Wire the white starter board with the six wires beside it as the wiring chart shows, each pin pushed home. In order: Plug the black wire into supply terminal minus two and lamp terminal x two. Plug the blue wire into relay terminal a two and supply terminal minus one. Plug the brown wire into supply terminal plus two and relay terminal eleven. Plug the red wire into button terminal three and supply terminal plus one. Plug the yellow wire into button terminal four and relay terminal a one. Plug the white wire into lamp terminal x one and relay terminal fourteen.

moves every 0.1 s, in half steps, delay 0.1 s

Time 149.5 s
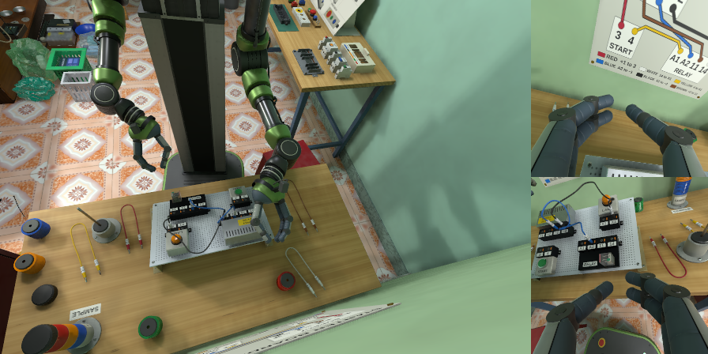C559 R437672356534558426407513467016t500483646i512516647m488516646e394601467 L526652297515528405406475477016t500517645i512484646m488484647e503623433

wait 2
Lt500501500
Lt500509503i500492503m500491503
Lt500527506i500473505m500473505
Lt500545503i500456503m500459503
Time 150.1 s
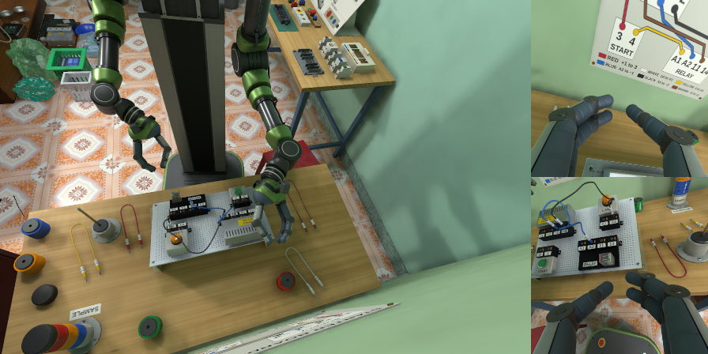C559 R437672356534558426407513467016t500483646i512516647m488516646e394601467 L526652297516528405406475477019t500518646i512483647m488483647e503623432

Lt500546498i500455498m500451497
Lt500535495i500465495m500464495
Lt500519495i500480495
hold
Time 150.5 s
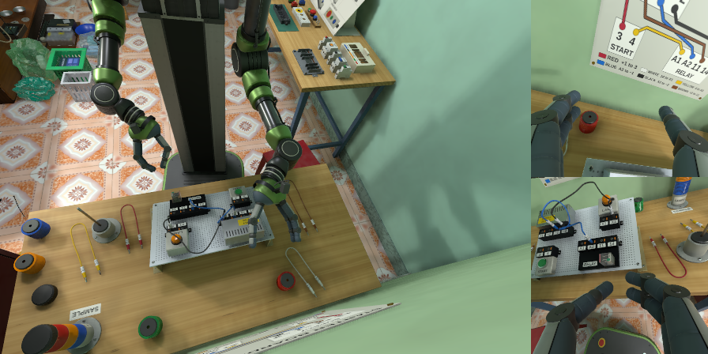C559 R437672356534558426407513467016t500483646i512516647m488516646e394601467 L526652297516528405406475477116t500567648i512436649m488434649e503623432

hold
L500498500
R500492500e496492500 L500490500e500492500
R500478500e496478500 L500478500e500478500
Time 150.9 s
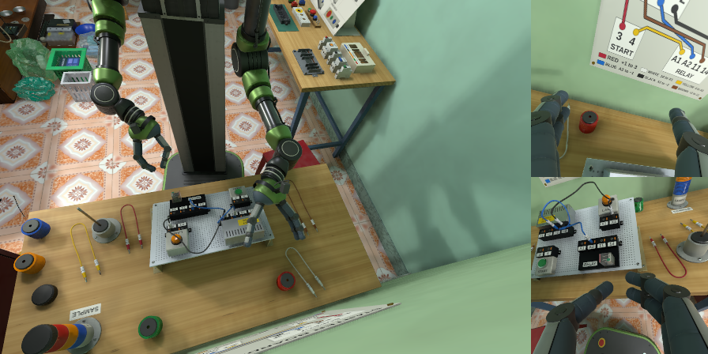C559 R437672356534558426407513467016t500483646i512516647m488516646e394601467 L526652297516528405406475477126t500575645i512426647m488427647e503623432

R500460500e496460500 L500460500e500462500
R498444501e499448503 L500444500e498450501
R498434501e499442505 L501434502e499446503
R500436500e499442503 L501436502e498446501
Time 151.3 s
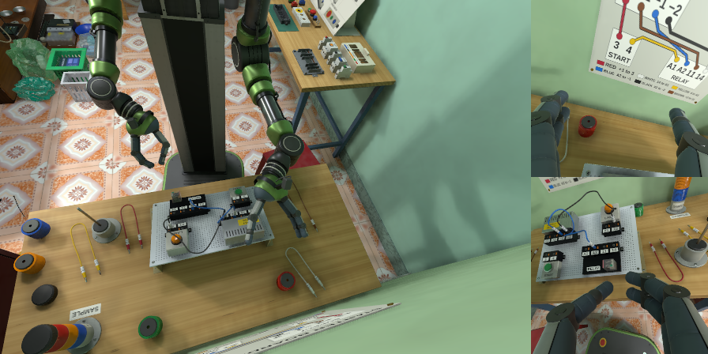C559 R437665356534558426406513467016t500483646i512516647m488516646e393596467 L527645296516528405406475477126t500575645i512426646m488427647e503618432

R500442500e498444501 L500442500e500446500
R500444500e500446500 L500444500e500446500
R500448500e500446500 L500446500e500446500
R500448500e500446500 L500446500e500446500
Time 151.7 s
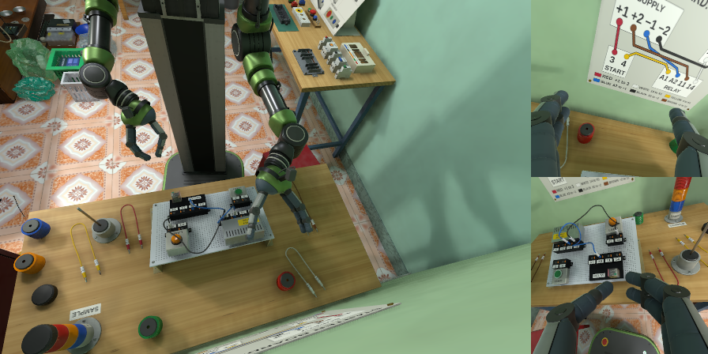C559 R437655356534558426407513467016t500483646i512516647m488516646e393587468 L527636297516528405406475477126t500575645i512426646m488427647e503609432

R500446500e500446500 L498446501e500446500
R500446500e500446500 L498448501e500446500
R500454500e501448497 L500456500e501446497
R498470501e500460496 L500470500e501456497
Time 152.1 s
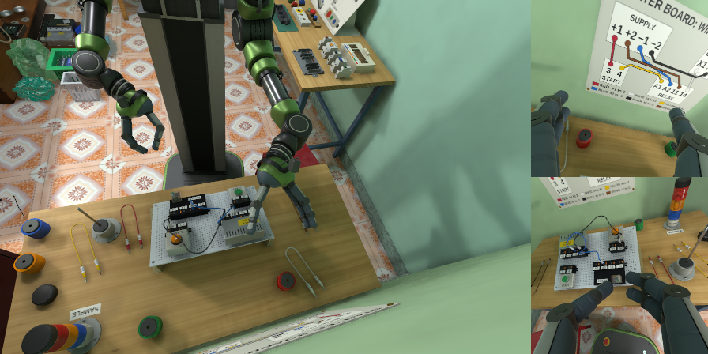C559 R437647356534558426407513467016t500483646i512516647m488516646e393578467 L527627297516528405406475477126t500575645i512426646m488427647e503600432

hold
hold
hold
R502500499 Lt500499500i500501500
R508500493499496498500 L501504502501502495500t500490500i500510500m500509500
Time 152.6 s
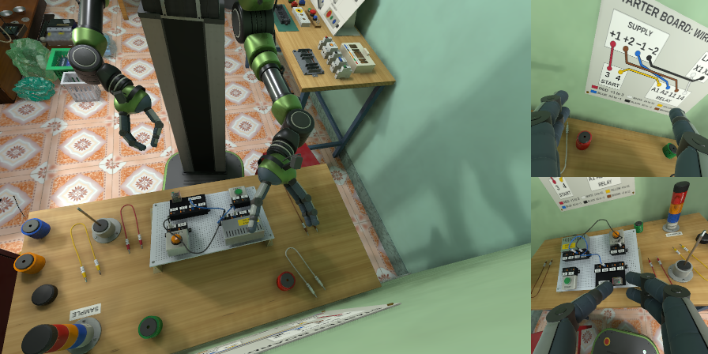C559 R437644356534558426406513467016t500483646i512516647m488516646e393573467 L527624297516528405406475477126t500575645i512426646m488427647e503595432

R517500481496490498500 L502510503502506487500t500488500i500512500m500511500
R532500463494478497500 L505520504503512477500t500489500i500511500m500511500
R547500445491468496500 L507528505505516469500t500489499i500511499m500510499
R558500429487460494500 L510536506507520464500t500489500i500511500m500510500
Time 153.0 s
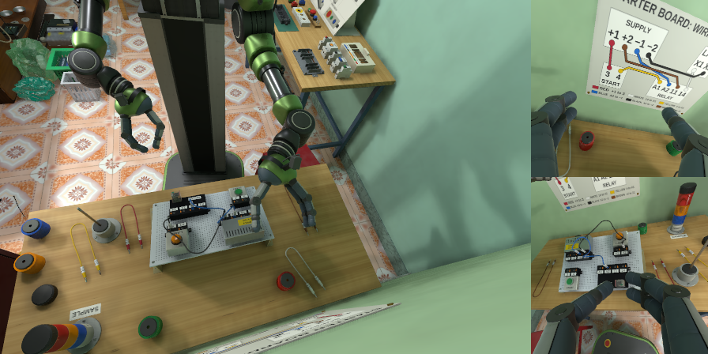C559 R439644354538556427408513462016t500483646i512516647m488516646e394575464 L527626297515527405404481480110t500564646i512438647m488437647e503595431

R563500422487456494500 L514540508509522460500t500489500i500512500m500510500
R564500419487454494500 L513544511511524459500t500488500i500513499m500511500
R564498419487454494500 L515544514511526459500t500488497i500512495m500511499
R562494420487454494500 L516546516512526461500t500488493i500512490m500511495
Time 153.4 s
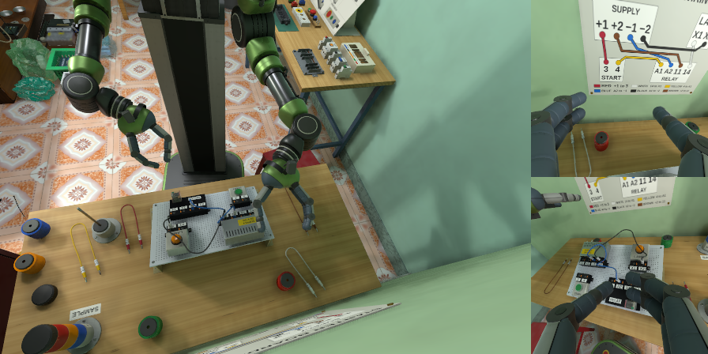C559 R450644342556550434420512441016t500483646i512516647m488516646e395586447 L529632298509528405400503491084t500551646i512451646m488449647e504595428

R562492420487454494500 L517546518514526460500t500487486i500513485m500512489
R562488420487452494500 L519544517514526460500t500488487i500511489m500512485
R562488420487452494500 L520544518514526460500t500489490i500511493m500511488
R560486421488452495500 L523542519512526461500t500490496i500510498m500510494
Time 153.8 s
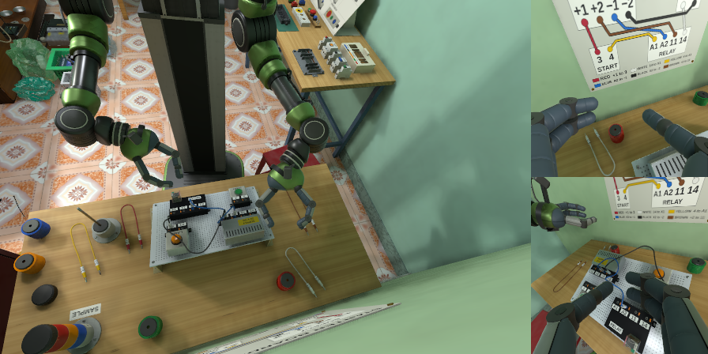C559 R460643328574543448439509421016t500483646i512516647m488516646e397594425 L531640301502533406404526507051t500535634i512468633m488465637e505596424

R561486423488454495500 L524540518512526461500t500491498i500512499m500510498
R557482427488456495500 L524538518512528461500t500488500i500510500m500513500
R554482434491458496500 L524536518514528460500t500495500i500505500m500507500
R544480444492464498500 L524534518514528460500t500495500i500504500m500506500
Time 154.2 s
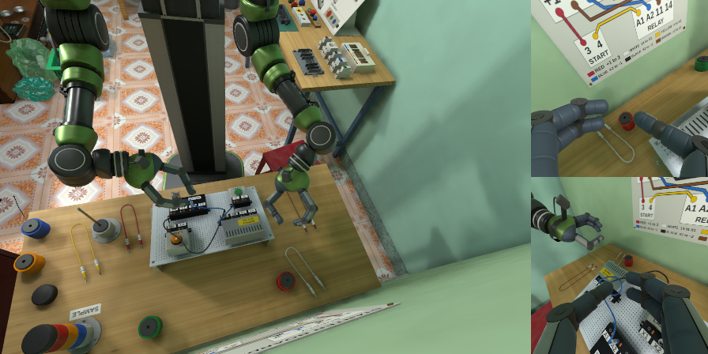C559 R471641315587537466462505408016t500483646i512516647m488516646e401596399 L535647303496539408414546523027t500523630i512480631m488477631e506596421

R537482456493470500500 L525534520512528461500t500498499i500502499m500502499
R526484469495480499500 L525534520512528461500t500493496i500506497m500505497
R518488480497486499500 L524532518513528462500t500497499i500502499m500502499
L524530518513528462500t500494497i500504498m500505498
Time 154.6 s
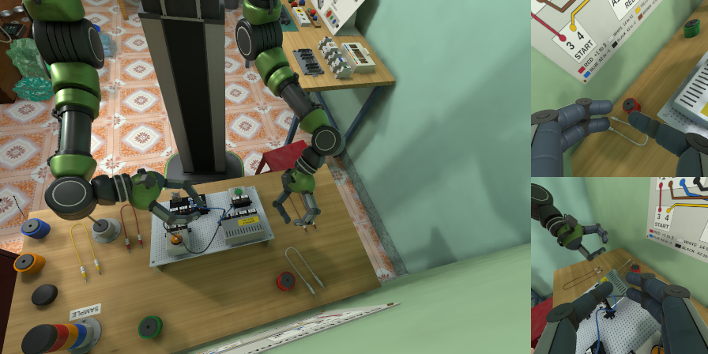C559 R477638307592535481480501402016t500483646i512516647m488516646e405593381 L539653306491546412432561539017t500518629i512484630m488483630e508596418

R504496495 L524530518513528462500t500502502i500498502m500500501
L526532517512530461500
L525532515512530461500
L525532515513530462500m500499501
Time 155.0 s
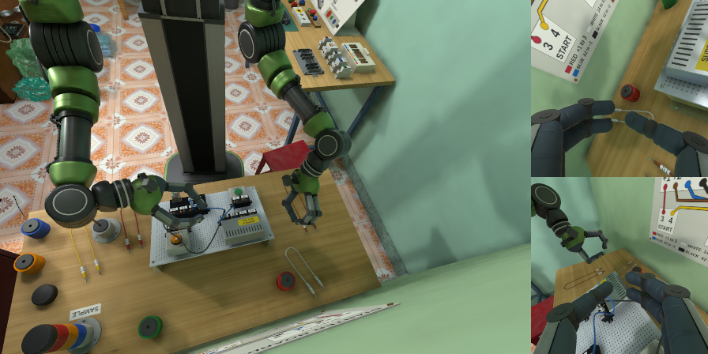C559 R479638306592535484483501401016t500483646i512516647m488516646e406592378 L544659309488554417454571553013t500516628i512485630m488485630e510596415

L523532516513530462500
L524532518513530462500
L524532518515530461500
L524532518515528461500
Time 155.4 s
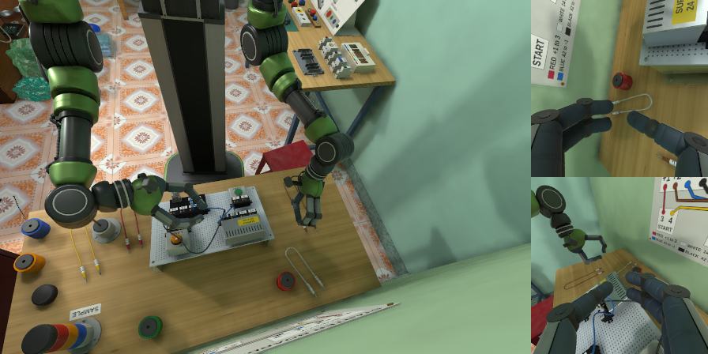C559 R479638306592535484483501401016t500483646i512516647m488516646e406592378 L548665311486562423480574564016t500517629i512484631m488484631e512596413

L525532520515528461500
L525532520514530464500
L526532522516530463500
L528532521516530463500
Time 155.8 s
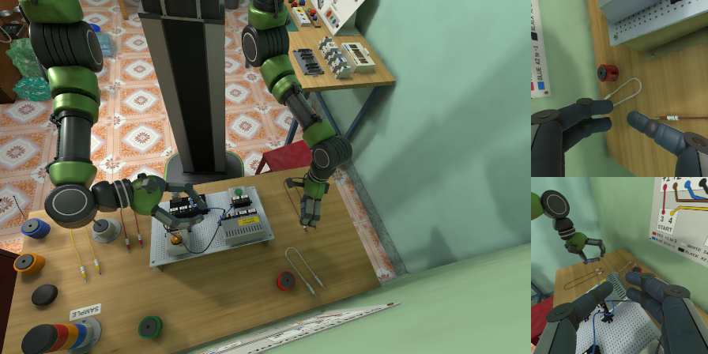C559 R479638306592535484483501401016t500483646i512516647m488516646e406592378 L552671314488571430507570571016t500517629i512484631m488484631e512596411

L529532522516530463500
L529530522514530464500
L530528524514530464500
L529526522516530463500
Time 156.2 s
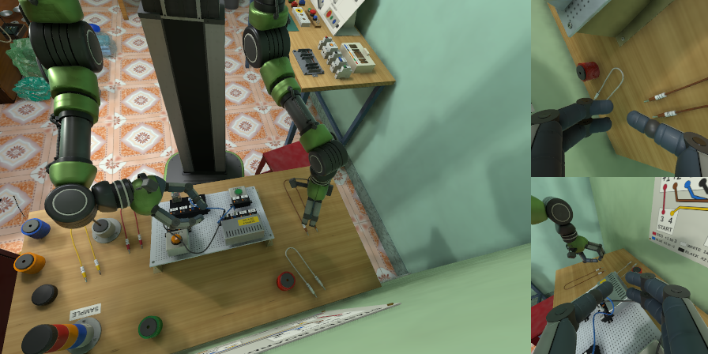C559 R479638306592535484483501401016t500483646i512516647m488516646e406592378 L557676318492578439534560572016t500517629i512484631m488484631e513596410

L530526524516530463500
L529524522516530463500
L529524522514532464500
L526522522515532466500
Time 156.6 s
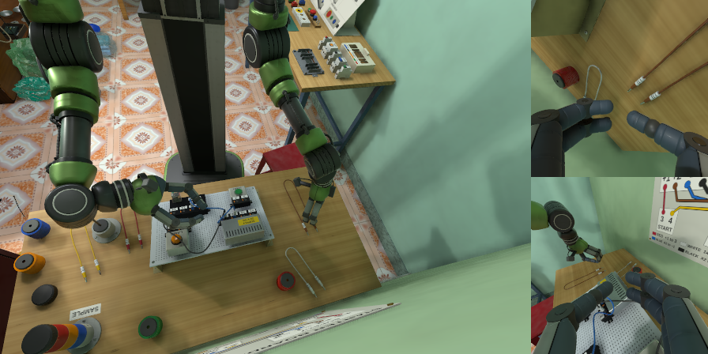C559 R479638306592535484483501401016t500483646i512516647m488516646e406592378 L563681321499584446557545569016t500517629i512484631m488484631e513596410

L524524518512530470500
L518534515511524475500
L513544511508518482500
L507544508506510490500
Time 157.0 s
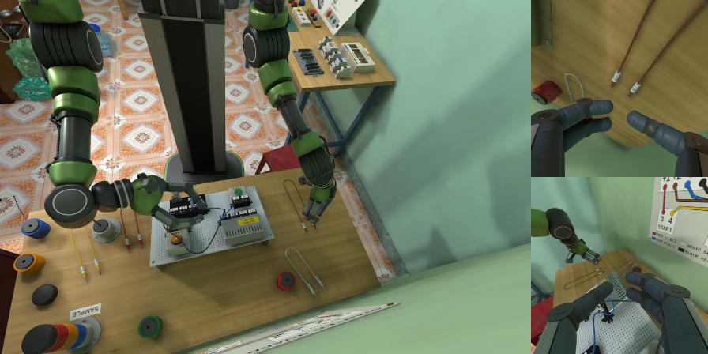C559 R479638306592535484483501401016t500483646i512516647m488516646e406592378 L567686324505588452575528560016t500517629i512484631m488484631e513596410

L504538507503506494500
L502522503
hold
hold
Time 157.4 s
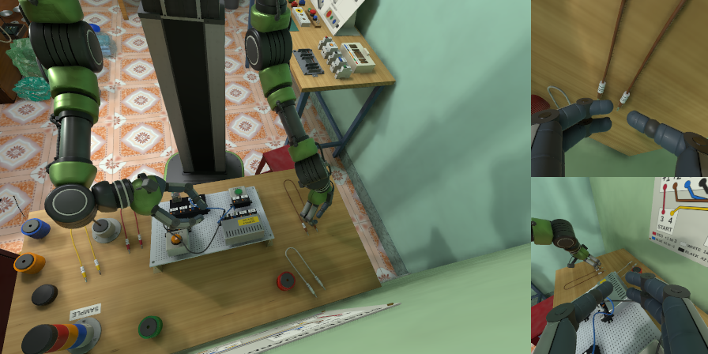C559 R479638306592535484483501401016t500483646i512516647m488516646e406592378 L568692325507589454579523557016t500517629i512484631m488484631e514596407

hold
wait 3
R498498504 L499498503
hold
hold
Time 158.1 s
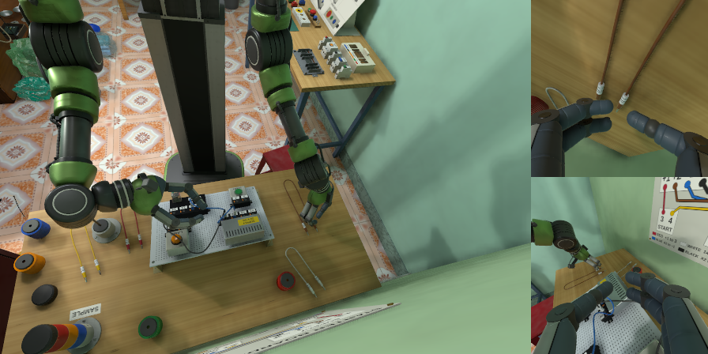C559 R479638306592535484483501401016t500483646i512516647m488516646e406592378 L569693325508588454579522557016t500517629i512484631m488484631e515596407

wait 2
L498500501
L500504500
L500508500500498500500
L500512500
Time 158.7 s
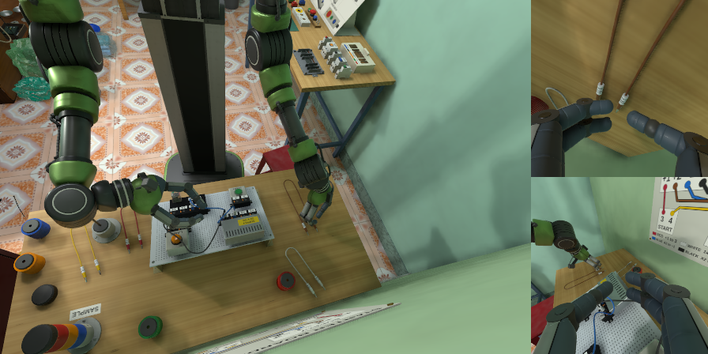C559 R479638306592535484483501401016t500483646i512516647m488516646e406592378 L568693325508588454579523557016t500517629i512484631m488484631e515596407

L499512498
L499514498
L499512498
L500514500
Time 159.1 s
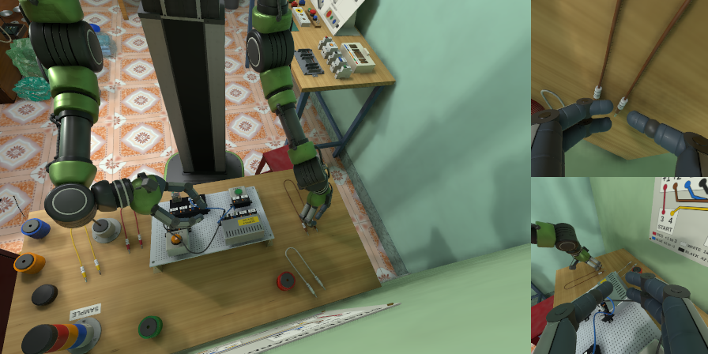C559 R479638306592535484483501401016t500483646i512516647m488516646e406592378 L569695325508589454579522557016t500517629i512484631m488484631e516596405

L499512503
L499508503
L499504503
L500504500
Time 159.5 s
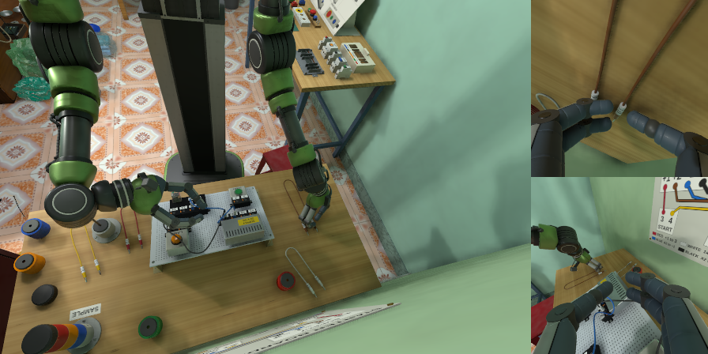C559 R479638306592535484483501401016t500483646i512516647m488516646e406592378 L569698325508589454579523557016t500517629i512484631m488484631e516595403

hold
L498504501
L499504503
L498498501
hold
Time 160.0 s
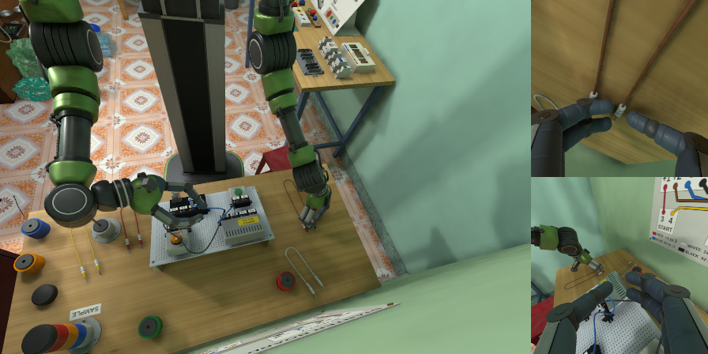C559 R479638306592535484483501401016t500483646i512516647m488516646e406592378 L569698325508588454579522557015t500517629i512484631m488484631e517595403

L498498501t500501501
Lt500501501
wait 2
Lt500500501i500501500m500501500
Lt500496501i500505500m500505500
Lt500495500
Lt500495500i500505500m500505500
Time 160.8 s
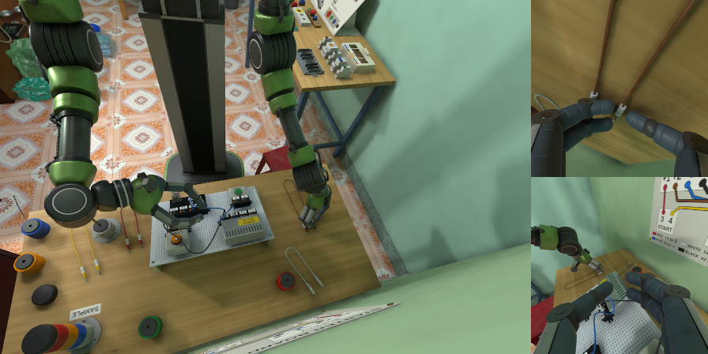C559 R479638306592535484483501401016t500483646i512516647m488516646e406592378 L569698325508589454579522557012t500515630i512487631m488486631e517595403

Lt500495500i500505500m500505500
Lt500495500i500505500m500505500
Lt500495500i500505500m500505500
Lt500499500i500501500m500501500
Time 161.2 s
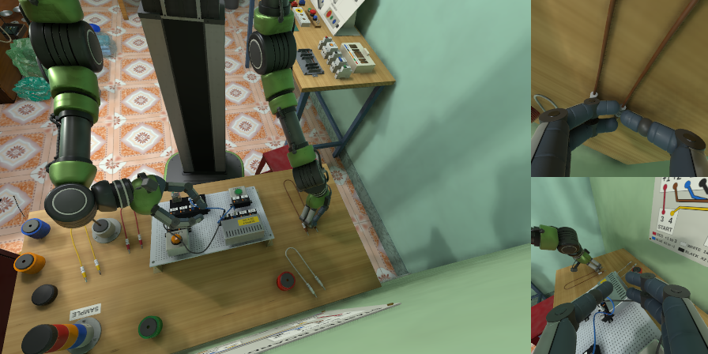C559 R479638306592535484483501401016t500483646i512516647m488516646e406592378 L569698325508589454579523557000t500509630i512492631m488492631e517595403

Lt500498499i500502499m500501499
L499496503t500499498i500502498
L499490503t500497498i500503498m500502499
L499480503
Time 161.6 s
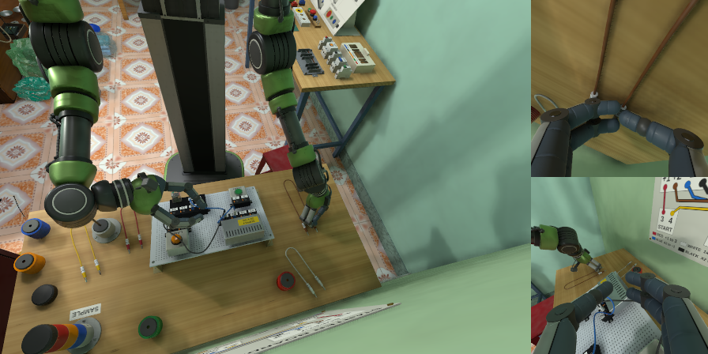C559 R479638306592535484483501401016t500483646i512516647m488516646e406592378 L569698325508589454579522557000t500508629i512492631m488494630e517595403

L498472501t500498499i500503499m500501500
L498466501
L498466501
L498472501
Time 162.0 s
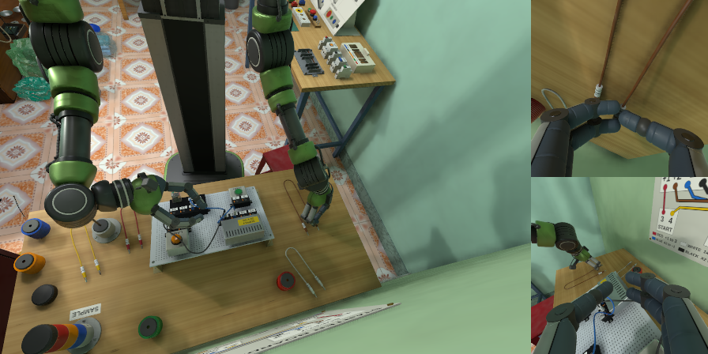C559 R479638306592535484483501401016t500483646i512516647m488516646e406592378 L569694325508589454579522557000t500508629i512492631m488495630e515596405

hold
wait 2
L499498503
hold
hold
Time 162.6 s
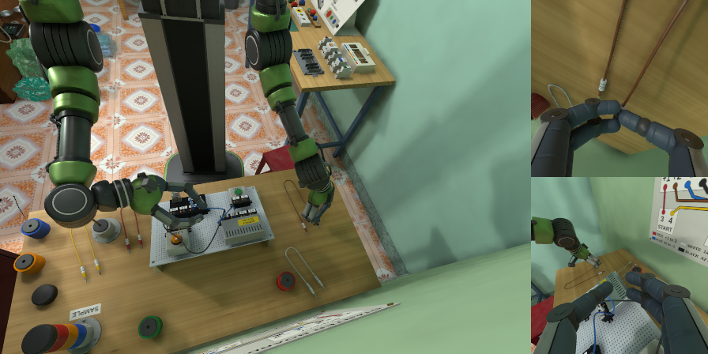C559 R479638306592535484483501401016t500483646i512516647m488516646e406592378 L569691325508589454579522557000t500508629i512492632m488495630e514596407

hold
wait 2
L500482500498498501500
L500464500495494503500
L500436500489484504500
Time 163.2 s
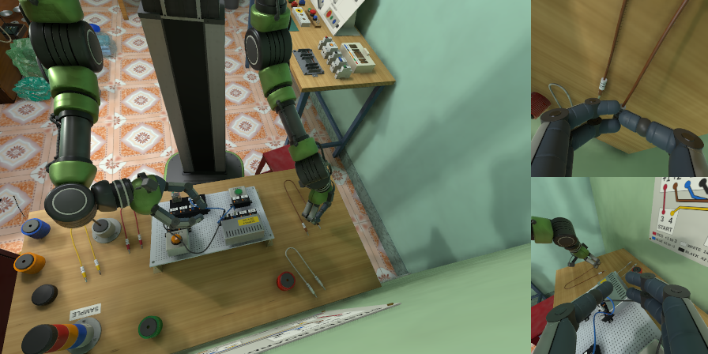C559 R479638306592535484483501401016t500483646i512516647m488516646e406592378 L569690325508588454578523558000t500508629i512492632m488495630e514596407

L501412502482476508500
L499396503476470510500
L498388501470466513500
L497384502469466514500
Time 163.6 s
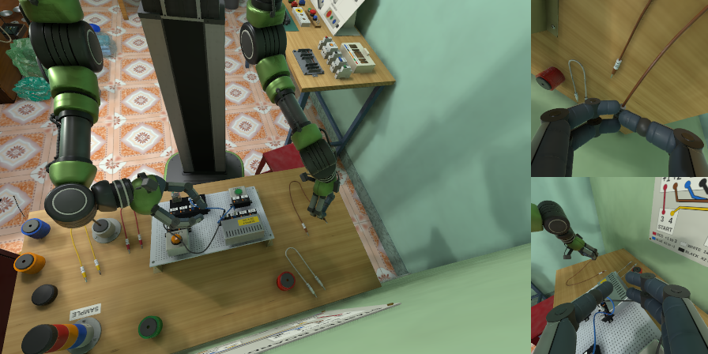C559 R479638306592535484483501401016t500483646i512516647m488516646e406592378 L569676325511584446569533565000t500508629i512492632m488495630e511596414

L497382502468466516500t500498500i500504497
L498380504468468516500
L498380504466468517500t500498499i500505497m500501499
L498378504464470518500t500497498
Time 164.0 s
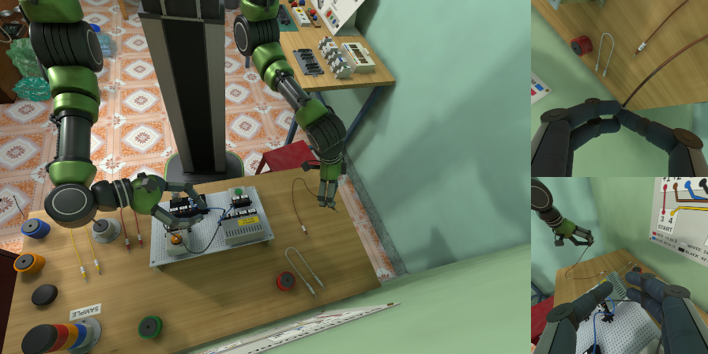C559 R479638306592535484483501401016t500483646i512516647m488516646e406592378 L569657325515574435552550569000t500508630i512492631m488495630e506596421

L499378505464470518500
L499376505465472520500
L499376505465472520500
L498374504465474523500
